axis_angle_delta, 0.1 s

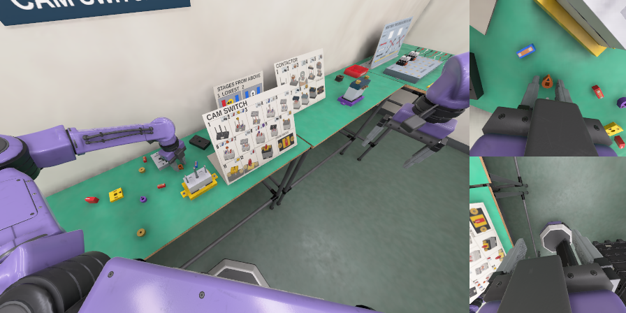R 480 -360 258, 0 0 -100, -64 -76 0, 94. L 494 324 21, 0 0 -100, -94 33 0, 35. Base. Camera 126 13 587, 63 10 -77, 16 -99 0

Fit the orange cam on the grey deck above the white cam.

right position: 0.0 0.0 0.0
left position: 0.0 0.0 -0.6; rotation: -0.07 -0.86 0.50 0.2
base: 0.0 0.0 0.0
